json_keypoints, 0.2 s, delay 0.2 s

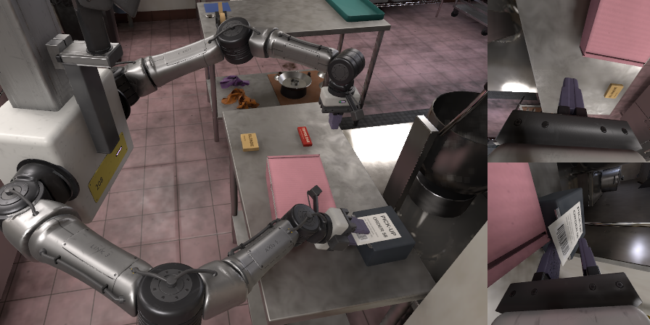R 734 -83 90, 85 31 -42, 39 14 91, 34. L 678 221 187, 0 0 -100, -98 -19 0, 0. Base. Camera 530 -600 778, -10 72 -69, 99 14 0
{"right": {"points": [631.1, -120.8, 139.8, 723.0, -87.2, 65.2, 744.1, -79.5, 114.0]}, "left": {"points": [677.8, 221.3, 307.5, 668.1, 219.0, 187.5, 687.7, 222.8, 187.5]}, "base": [0.0, 0.0, 0.000]}

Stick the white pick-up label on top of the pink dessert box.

{"right": {"points": [637.5, -118.7, 140.7, 729.5, -85.2, 66.2, 750.6, -77.6, 115.0]}, "left": {"points": [677.8, 221.4, 307.6, 668.1, 219.1, 187.6, 687.8, 222.9, 187.6]}, "base": [0.0, 0.1, 0.000]}
